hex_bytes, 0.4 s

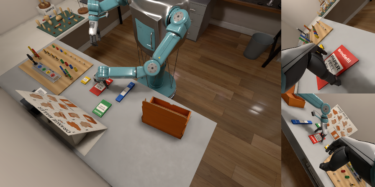R -339 661 888, 0 100 0, -25 0 -97, 45, tips 15 17 125, 21 77 126, 4 77 125. L -323 831 641, 0 100 0, 82 0 -57, 69, tips 15 10 123, 15 -104 124, 6 -44 74. Base. Camera 853, -4 83 55, 100 5 0

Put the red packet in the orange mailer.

80080080080080080088180080080080080080080080080080180187380080080047E80C802800800800800800800800800800800
